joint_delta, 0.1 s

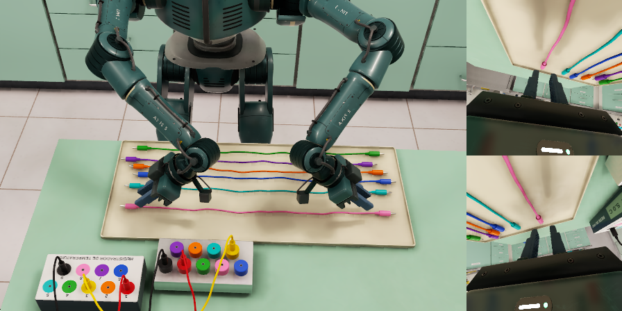R joints 94 -3 -123 58 88 -102 -30, 534 -125 60, 1 -70 -71, 100 -3 4, 23. L joints 100 36 -127 82 72 -94 -38, 518 392 59, -3 71 -71, -100 -7 -3, 23. Torso joints 342. Base. Camera 1361 128 1114, -68 -3 -74, -5 100 0

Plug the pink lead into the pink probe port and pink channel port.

R485479487486494486478500 L487498486498475497485500 T501 B500500500
